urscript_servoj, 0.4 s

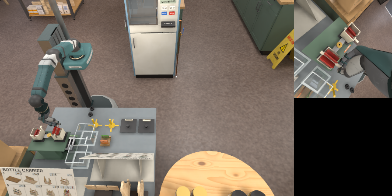R joints 89 61 43 78 92, 102 -675 998, 60 2 -80, -80 4 -60, 4, tips 15 37 124, 24 55 126, 6 56 125. Torso joints 664. Base. Camera 775 -1346 2067, -6 64 -76, 100 4 -5
servoj([1.5585, 1.0560, 0.7555, 1.3654, 1.6037])
rq_move(245)
set_thumb([0.015, 0.037, 0.124])
set_index([0.024, 0.055, 0.126])
set_middle([0.006, 0.056, 0.125])
set_torso([0.664])
set_base([0.000, 0.000, 0.0000])

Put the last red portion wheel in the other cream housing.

servoj([1.5596, 1.0410, 0.8008, 1.3197, 1.6028])
rq_move(255)
set_thumb([0.017, 0.055, 0.117])
set_index([0.021, 0.044, 0.121])
set_middle([0.006, 0.049, 0.121])
